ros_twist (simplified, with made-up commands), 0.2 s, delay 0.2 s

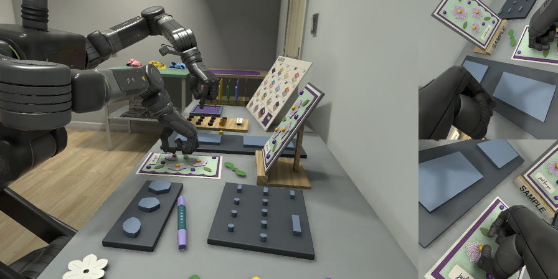R 469 -59 13, -13 3 -99, 95 28 -11, 6, tips 18 32 106, 18 62 108, 7 43 74, -10 40 66, -21 40 59. L 503 138 113, 0 -1 -100, -82 57 0, 0, tips 21 -44 80, 18 -46 124, 7 -44 75, -10 -40 66, -22 -39 60. Base. Camera 644 -815 325, -11 94 -32, 99 13 3

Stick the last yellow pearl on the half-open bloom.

right_twist: {linear: {x: 0.006, y: 0.002, z: -0.013}, angular: {x: 0.00, y: 0.00, z: 0.00}}
right_gripper: {position: 0.006}
right_thumb: {thumb_x: 0.000, thumb_y: 0.000, thumb_z: 0.000}
right_index: {index_x: 0.000, index_y: 0.000, index_z: 0.000}
right_middle: {middle_x: 0.000, middle_y: 0.000, middle_z: 0.000}
right_ring: {ring_x: 0.000, ring_y: 0.000, ring_z: 0.000}
right_little: {little_x: 0.000, little_y: 0.000, little_z: 0.000}
left_twist: {linear: {x: 0.000, y: 0.000, z: 0.000}, angular: {x: 0.00, y: 0.00, z: 0.00}}
left_gripper: {position: 0.000}
left_thumb: {thumb_x: 0.000, thumb_y: 0.000, thumb_z: 0.000}
left_index: {index_x: 0.000, index_y: 0.000, index_z: 0.000}
left_middle: {middle_x: 0.000, middle_y: 0.000, middle_z: 0.000}
left_ring: {ring_x: 0.000, ring_y: 0.000, ring_z: 0.000}
left_little: {little_x: 0.000, little_y: 0.000, little_z: 0.000}
cmd_vel: {linear: {x: 0.000, y: 0.000}, angular: {z: 0.00}}
